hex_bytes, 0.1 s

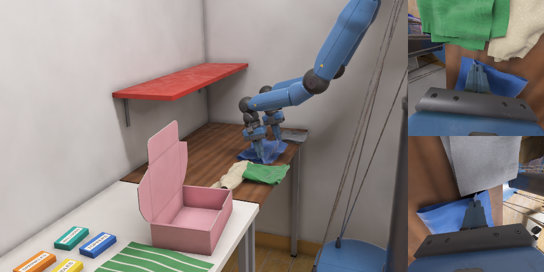R 336 603 1797, 23 97 -11, 88 -26 -41, 3. L 218 603 1572, 23 97 -11, -88 26 41, 3. Base. Camera 642, -1 31 95, 100 5 0

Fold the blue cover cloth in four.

7FF8067FE7E4800800F728007FC80581C800800FA2800800800
